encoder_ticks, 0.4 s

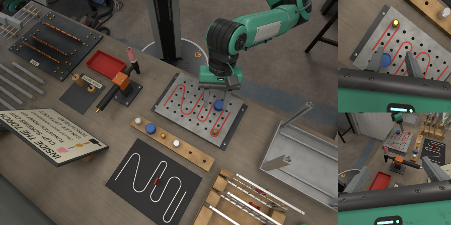R joints 7 57 22 126 -63 82 -49, 429 -306 1131, 24 85 -46, 96 -15 22, 110. L joints 44 32 -45 109 -141 96 42, 622 169 904, 41 -6 -91, -14 -99 0, 46. Torso joints 633. Camera 878 67 1454, -39 -7 -92, 3 100 -9
2131,2702,2296,3483,1336,2978,1494,110,2551,2412,1533,3288,445,3146,2524,46,633

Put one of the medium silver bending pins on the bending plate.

2131,2702,2297,3483,1336,2978,1494,110,2638,2285,1480,3113,436,3095,2447,32,633
